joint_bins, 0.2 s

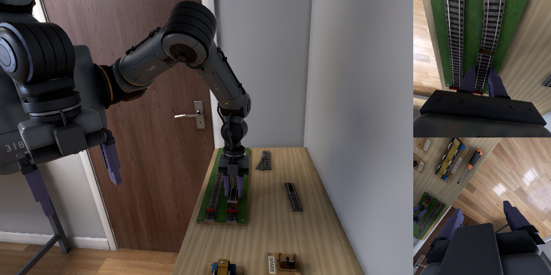R joints 156 2 -134 113 -27 48 -158, 392 -13 318, 0 0 -100, 0 -100 0, 94. L joints 112 -2 131 126 53 -1 103, 306 413 48, 3 -13 -99, 79 61 -6, 31. Torso joints 590. Base. Camera 783 -72 522, -71 59 -37, 66 74 -10

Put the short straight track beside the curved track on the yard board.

128 128 128 128 128 128 128 255 124 130 130 125 127 125 128 78 128 128 128 128
